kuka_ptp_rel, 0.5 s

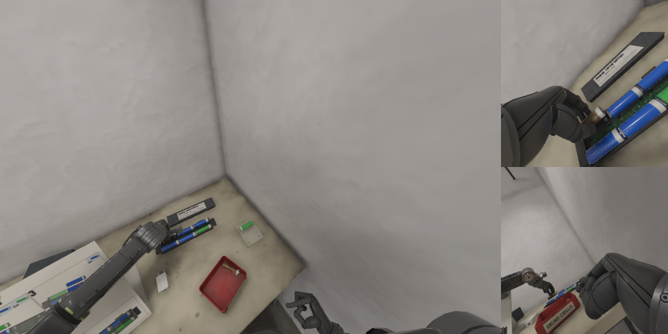R joints -48 15 -1 98 -28 57 101, 212 -137 84, 31 95 -8, 90 -26 34, 0, tips 17 37 68, 15 37 103, 5 36 63, -8 34 56, -19 33 50. L joints 17 42 -41 98 9 -67 65, 507 275 39, 0 0 -100, -93 -37 0, 13, tips 13 -27 104, 19 -53 105, 5 -52 105, -8 -34 49, -18 -33 44. Torso joints 825. Base. Camera 134 -12 703, 74 -11 -67, -15 -99 0

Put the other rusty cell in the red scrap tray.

R: PTP_REL {A1 0.11, A2 -0.02, A3 -0.02, A4 -0.20, A5 0.00, A6 0.07, A7 -0.03}
L: PTP_REL {A1 -13.62, A2 4.64, A3 -3.39, A4 20.31, A5 -24.34, A6 4.31, A7 10.15}
L: GRIP(0.1)
L: SET_ring({ring_x -1.0, ring_y -1.0, ring_z -0.6})
L: SET_little({little_x -0.2, little_y -1.0, little_z -0.8})
